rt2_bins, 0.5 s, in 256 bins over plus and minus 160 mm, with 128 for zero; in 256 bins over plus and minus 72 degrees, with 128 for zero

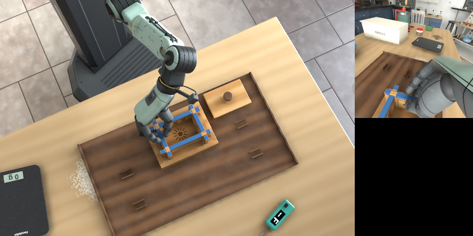R 552 -238 105, 44 -17 -88, -41 -91 -3, 11, tips 19 39 149, 31 68 150, 9 69 150, -14 52 67. Base. Camera 783 -400 1315, -18 19 -96, 72 69 0

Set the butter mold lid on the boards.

0 152 199 169 115 92 139 164 128 116 128 128 143 128 128 142 128 128 125 136 128 128 128
